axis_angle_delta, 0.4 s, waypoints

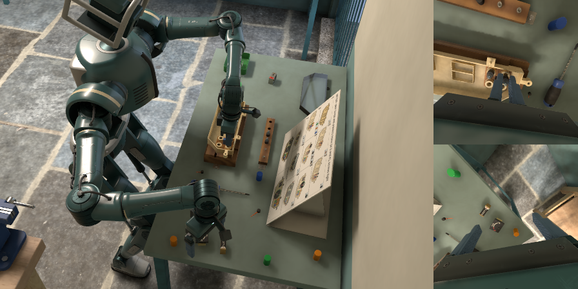R 438 -453 144, 0 1 -100, -49 -87 -1, 110. L 420 -12 79, 0 -1 -100, 0 -100 1, 13. Base. Camera 579 -1102 1256, -12 66 -74, 98 21 3

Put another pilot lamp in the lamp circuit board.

left position: 0.0 0.0 -0.7; gripper: 0.0
